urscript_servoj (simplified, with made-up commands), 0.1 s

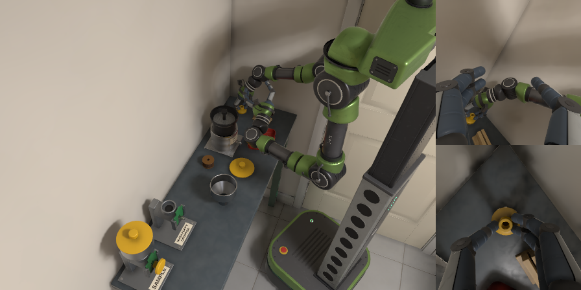R joints -11 36 32 43 -48 87, 686 -58 33, 20 -6 -98, -25 -97 1, 19, tips 0 -24 146, 12 13 146, -12 11 148. L joints 1 -13 96 119 -78 -1, 512 56 326, 82 -53 22, -57 -70 43, 78, tips 0 48 145, 12 -47 147, -12 -47 146. Torso joints 817. Base. Camera -268 1051 1376, 48 -46 -75, -70 -71 -1
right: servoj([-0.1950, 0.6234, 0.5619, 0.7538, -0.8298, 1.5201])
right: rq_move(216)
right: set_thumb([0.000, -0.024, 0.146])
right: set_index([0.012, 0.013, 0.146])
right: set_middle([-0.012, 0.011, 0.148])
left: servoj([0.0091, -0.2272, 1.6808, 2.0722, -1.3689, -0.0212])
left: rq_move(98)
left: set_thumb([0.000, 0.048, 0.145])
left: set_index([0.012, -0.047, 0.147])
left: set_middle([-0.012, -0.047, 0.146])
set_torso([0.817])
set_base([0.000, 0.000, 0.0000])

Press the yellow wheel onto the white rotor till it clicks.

right: servoj([-0.1946, 0.6228, 0.5552, 0.7633, -0.8234, 1.5104])
right: rq_move(255)
right: set_thumb([0.000, -0.006, 0.140])
right: set_index([0.012, 0.003, 0.143])
right: set_middle([-0.012, -0.002, 0.142])
left: rq_move(97)
left: set_middle([-0.012, -0.047, 0.147])
set_base([0.000, 0.000, -0.0001])
